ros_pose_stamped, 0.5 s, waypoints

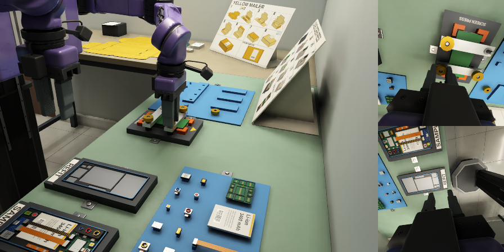R 381 -268 157, 0 0 -100, -100 0 0, 33. L 521 -27 55, 0 0 -100, -1 100 0, 25. Base. Camera 785 -702 411, -27 85 -46, 95 32 4
right_pose: {position: {x: 0.3808, y: -0.2678, z: 0.1568}, orientation: {x: -0.708, y: 0.707, z: -0.001, w: 0.000}}
right_gripper: {position: 0.0331}
left_pose: {position: {x: 0.5211, y: -0.0268, z: 0.0554}, orientation: {x: -0.003, y: 1.000, z: 0.002, w: 0.002}}
left_gripper: {position: 0.0251}
base: {forward: 0.0000, left: 0.0000, turn_left: 0.000}

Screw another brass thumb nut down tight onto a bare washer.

right_pose: {position: {x: 0.3805, y: -0.2682, z: 0.1565}, orientation: {x: -0.707, y: 0.707, z: -0.001, w: 0.000}}
left_pose: {position: {x: 0.5200, y: -0.0275, z: 0.0552}, orientation: {x: 0.618, y: 0.787, z: 0.001, w: 0.003}}
left_gripper: {position: 0.0000}
